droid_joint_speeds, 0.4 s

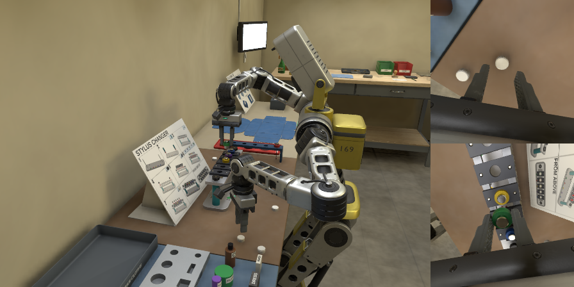R joints 114 11 -97 93 114 -88 -9, 386 19 211, -1 -1 -100, 100 -1 -1, 29. L joints 117 104 -123 138 -99 91 66, 249 363 62, 0 0 -100, 51 -86 0, 40. Torso joints 403. Base. Camera 63 1332 707, 26 -90 -35, -96 -27 0

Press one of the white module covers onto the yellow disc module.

[-0.08, -0.76, 0.00, -0.77, 0.01, 0.00, -0.01, 0.83, 0.00, 0.00, 0.00, 0.00, 0.00, 0.00, 0.00, 0.64, -0.001, 0.000, 0.000, 0.000]
